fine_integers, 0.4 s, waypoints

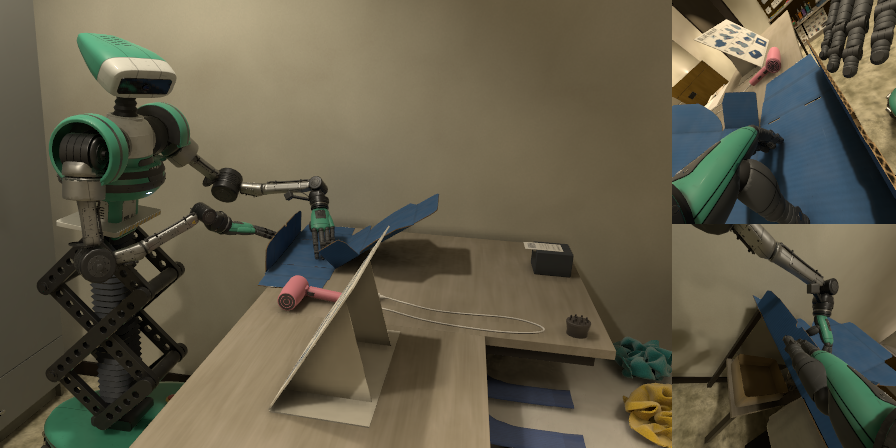R 361 119 831, 18 25 -95, 58 75 30, 30, tips 56 104 74, 27 143 97, 4 153 102, -16 145 98, -38 120 89. L 557 248 815, 3 -2 -100, -31 95 -3, 96, tips 14 11 123, 21 -106 124, 2 -107 125, -13 -107 122, -28 -104 102. Base. Camera 985 -1706 1462, -18 95 -27, 98 19 3
36062,11945,83070,9704,28578,4504,2978,5600,10369,7422,2660,14346,9691,444,15346,10220,-1611,14508,9782,-3800,12016,8890,55687,24808,81491,-4942,30710,-384,9600,1430,1131,12295,2113,-10562,12415,167,-10743,12535,-1251,-10693,12165,-2811,-10432,10225,0,0,0

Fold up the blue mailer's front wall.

41854,11790,83658,10741,28983,2069,2984,5612,10368,7415,2735,14339,9683,445,15346,10221,-1919,14379,9776,-4005,12188,8479,55470,24830,79930,-4982,30936,-80,9600,1617,928,12362,2107,-10588,12464,368,-10889,12635,-1244,-10653,12172,-2809,-10404,10244,-7,-3,0
